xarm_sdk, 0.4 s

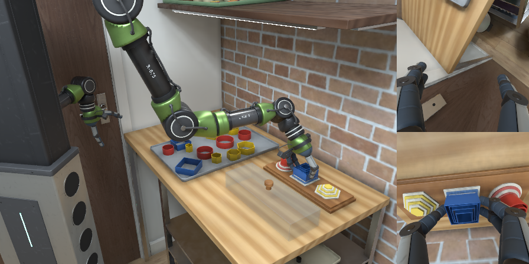R 301 -728 60, 19 -19 -96, 74 67 1, 55, tips 0 -37 145, 12 36 147, -12 36 147. L 457 78 100, 53 -27 -80, -76 27 -60, 126, tips 0 75 145, 12 -74 147, -12 -74 147. Base. Camera -713 -603 682, 88 21 -43, 21 -98 -4
right.set_servo_cartesian([301.4, -727.8, 60.4, 179.3, 15.6, 131.8])
right.set_gripper_position(374)
right.move_thumb(0.0, -36.6, 145.0)
right.move_index(11.5, 35.9, 146.6)
right.move_middle(-11.5, 36.0, 146.5)
left.set_servo_cartesian([457.4, 77.9, 99.6, -143.3, -3.7, -112.1])
left.set_gripper_position(850)
left.move_thumb(0.0, 75.2, 145.4)
left.move_index(11.5, -74.1, 146.5)
left.move_middle(-11.5, -74.1, 146.5)
base.move(0.0, 0.0, 0.0)

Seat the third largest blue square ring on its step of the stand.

right.set_servo_cartesian([301.3, -726.9, 55.4, 179.3, 15.7, 131.8])
right.set_gripper_position(277)
right.move_thumb(0.0, -35.1, 145.0)
right.move_index(11.5, 33.4, 146.6)
right.move_middle(-11.5, 33.5, 146.5)
left.set_servo_cartesian([457.3, 78.3, 99.6, -143.3, -3.8, -112.1])
base.move(-0.1, -0.3, 0.0)
